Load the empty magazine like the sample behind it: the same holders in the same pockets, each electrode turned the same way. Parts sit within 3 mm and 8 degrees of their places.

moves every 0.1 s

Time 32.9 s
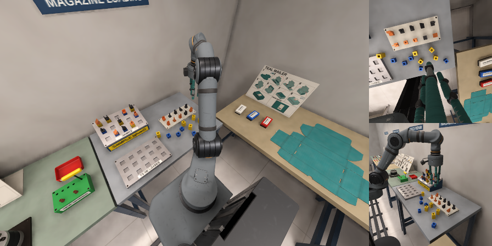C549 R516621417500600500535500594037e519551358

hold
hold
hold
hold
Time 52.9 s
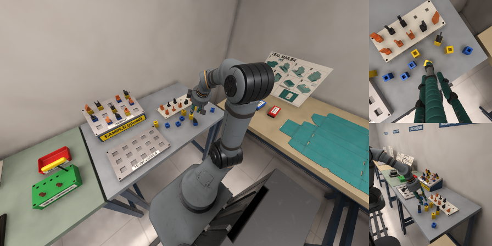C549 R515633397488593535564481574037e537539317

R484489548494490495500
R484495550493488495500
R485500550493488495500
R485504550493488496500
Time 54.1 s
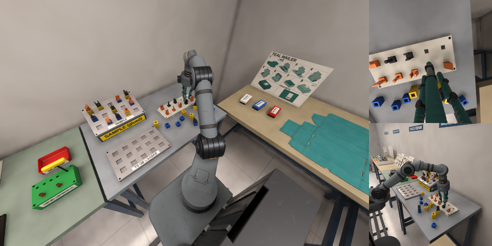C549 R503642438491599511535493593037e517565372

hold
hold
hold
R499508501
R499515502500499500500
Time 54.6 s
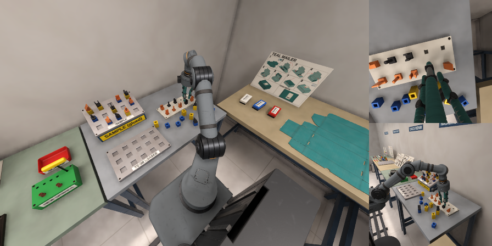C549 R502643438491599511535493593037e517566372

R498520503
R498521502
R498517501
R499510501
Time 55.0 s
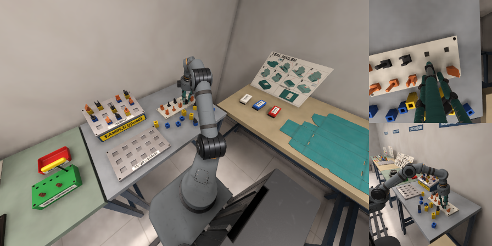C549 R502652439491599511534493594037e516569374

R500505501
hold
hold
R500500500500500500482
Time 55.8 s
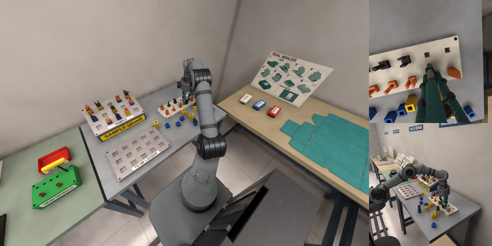C549 R502653439491599511534493594027e516569374

hold
hold
R500500500500500500490
R500499500
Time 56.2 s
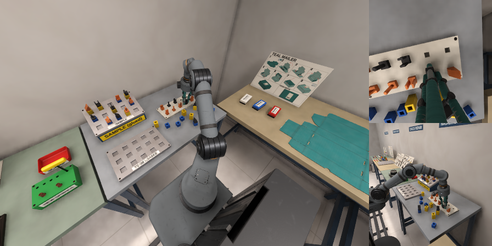C549 R502653439491599511534493594026e516569374

R500493500
R500485500
R501477500500501500500
R503471498500502500500
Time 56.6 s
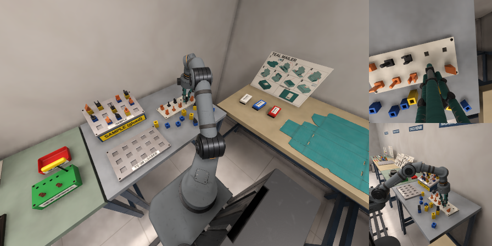C549 R502645439491599511535493593026e516567373

R507462495500503500500
R513457491500505500500
R521462486499509500500
R529471481499513500500
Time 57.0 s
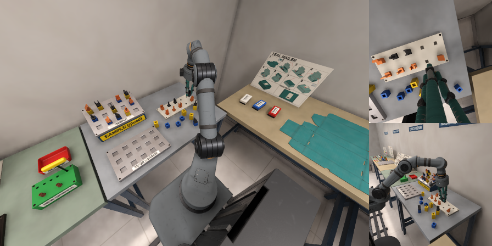C549 R509628435492599512545492589026e518560368

R535484476499516500500e522481476
R538493473499518500500e524482472
R538500474499517500500e522484474
R534506477499514500500
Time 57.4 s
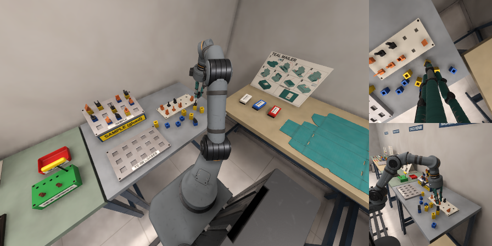C549 R525626424496599514566492575026e528552356

R526517483499510500500
R517524489499507500500
R509523495500504500500
R503518498
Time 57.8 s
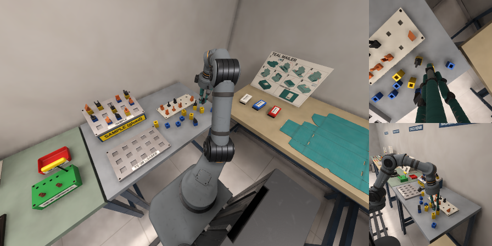C549 R531635419497599514572493569026e533550351

R501510499
hold
hold
hold
R500506499500501500500
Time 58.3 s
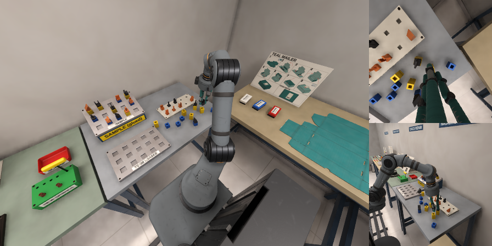C549 R532637419497599514572493569026e533550352

R500512499500502500500
R501513500
R500510500
R500508500
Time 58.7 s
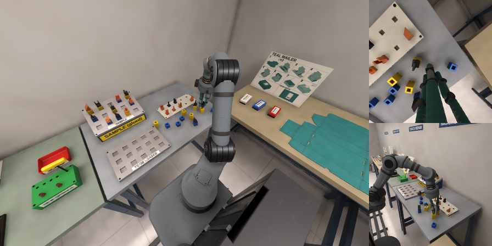C549 R532642419497599514574493567026e533551352

R500506500
R500506500
R500506499
R500505500
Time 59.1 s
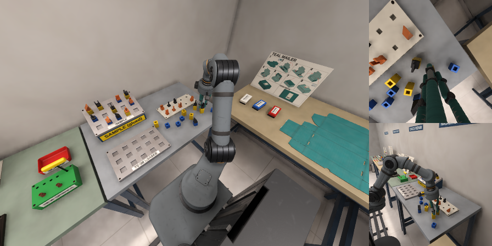C549 R532645419497599514573493567026e533552353

R500505500
hold
hold
hold
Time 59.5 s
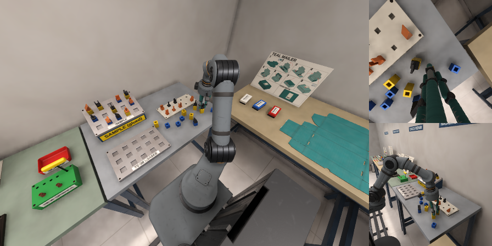C549 R532646419497599514573493567026e534552354

R500500500500500500511
hold
hold
hold
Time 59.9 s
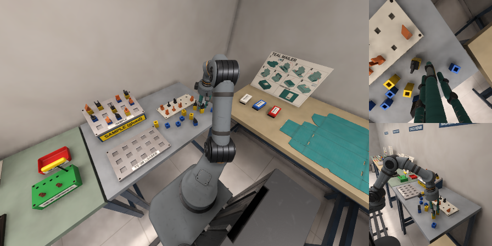C549 R532646419497599514574493567037e534552353

hold
R500493500
R500484500
R498475502500499500500
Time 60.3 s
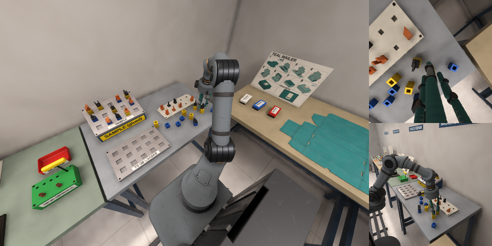C549 R532641419497599514573493567037e533551353

R496468505499498500500
R491470514499494500500
R485477524500489499500
R480486533500485499500
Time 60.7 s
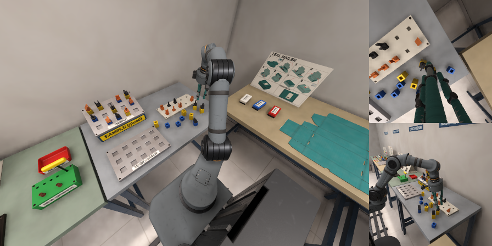C549 R527629427495599513565493576037e530552356

R477495538500481500500
R476504540501480500500
R477512539502482500500
R481520531502486500500
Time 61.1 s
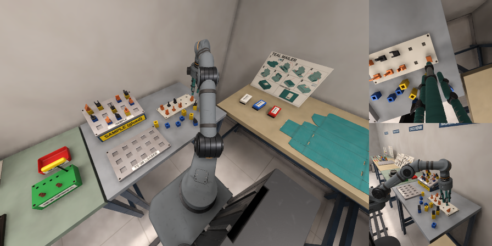C549 R517631443491599512542493591037e523567374

R487527522501490500500
R494526513501495500500
R498521507501498500500
R499511503
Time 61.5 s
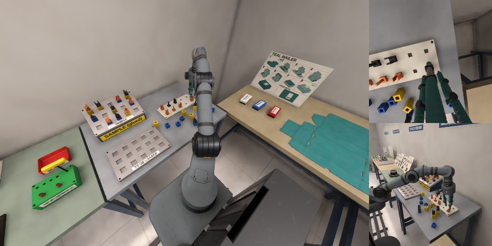C549 R514642447490599511535493593037e521576380

R499504501
hold
hold
R500508501501499501500
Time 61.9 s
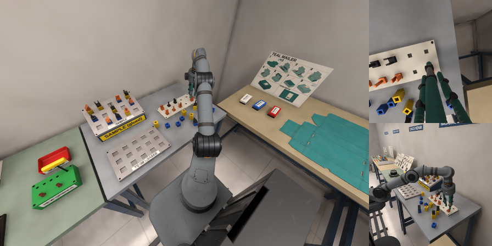C549 R514642448490599512535492593037e521575380

R499516502
R499520503e504508502
R498520503
R498517502
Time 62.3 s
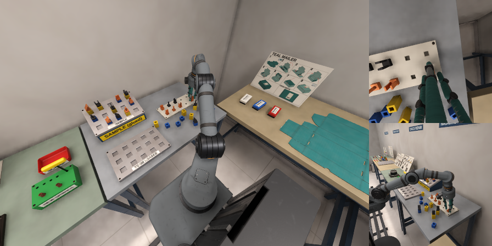C549 R514651448490599512535492594037e522578380

R499510502500500500482
R499504501
hold
R500500500
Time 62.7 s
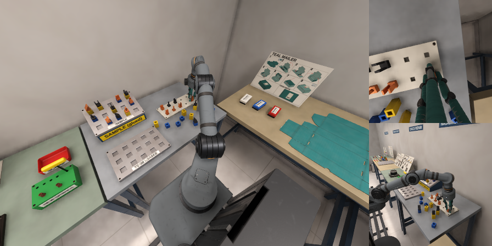C549 R513653449490599512534492594027e522579381

hold
hold
hold
R500500500500500500490
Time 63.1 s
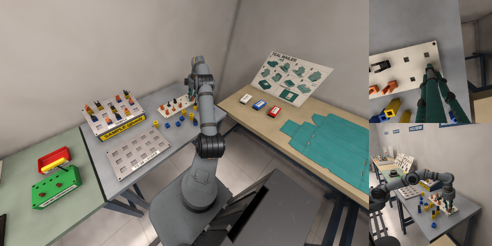C549 R513653449490599512535492594027e522579381

R500499500
R500492500
R500483499
R499474495
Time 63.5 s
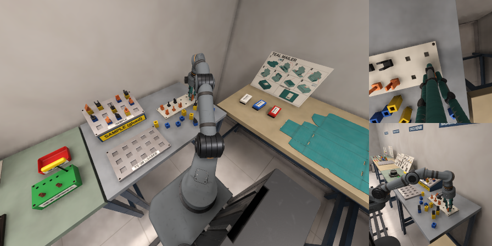C549 R513648449490599512535492593027e522578381

R496469489
R490469476
R484474462
R480484449
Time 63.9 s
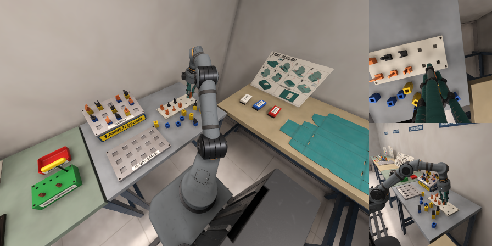C549 R508636437490599513535491593027e521565371

R479493442e504463451
R479499445e504473456
R482501453498501501500
R487504466
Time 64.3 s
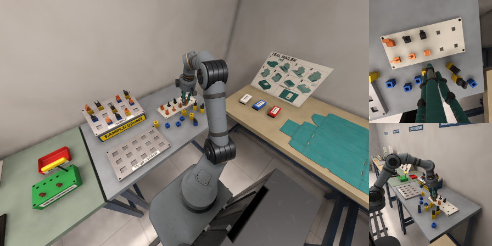C549 R499635415490599514536491593027e523551351

R491505478498500500500
R496503489
R499501497
hold
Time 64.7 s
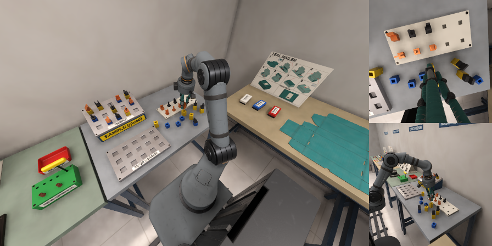C549 R498637410490599512535492593027e522549347

hold
hold
hold
R500506502500501500500
R499512503501502500500
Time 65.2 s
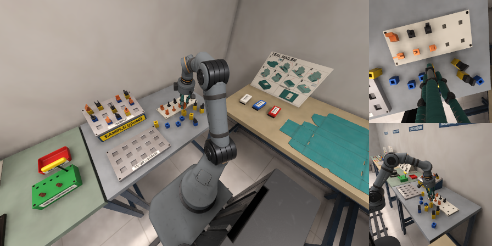C549 R498639411490599512536492593027e522549348

R499513502
R500510500
R501507499
R500506500
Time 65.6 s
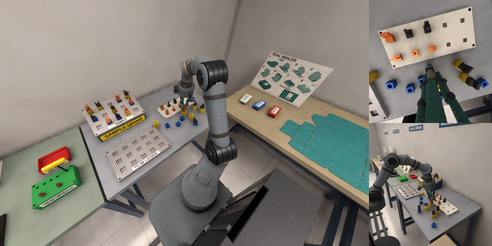C549 R498643411490599513537491592027e522550349

R500505500
R500505500
R500505499
R500505500
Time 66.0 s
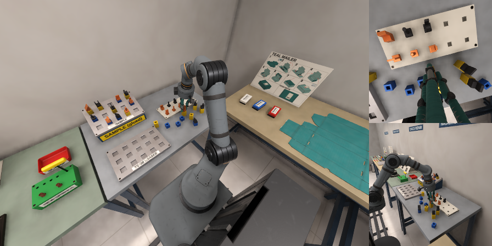C549 R498645411490599513537491593027e522551349

R500503500
hold
hold
R500501500500500500510
hold
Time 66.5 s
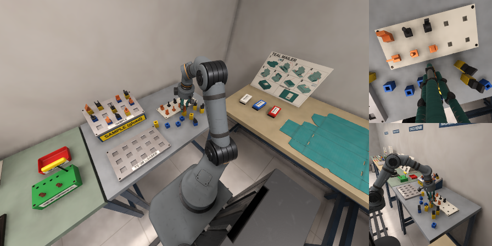C549 R498646411490599513537491593028e522551350

hold
hold
R500494500
R500485500
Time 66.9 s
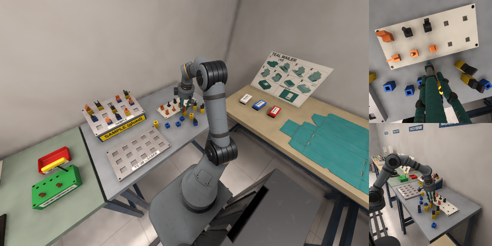C549 R498645411490599513537491592037e522551349

R499475502
R496468506
R491472516499500499500
R483482528
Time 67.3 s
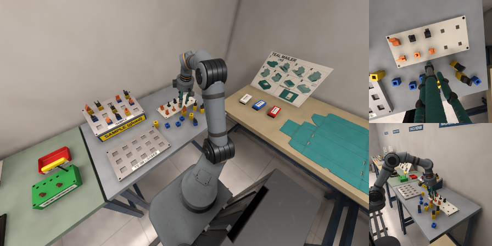C549 R496633415490599513537491593037e520550350

R476493541499499499500
R471501550499498499500
R472510548
R477521539500499500500
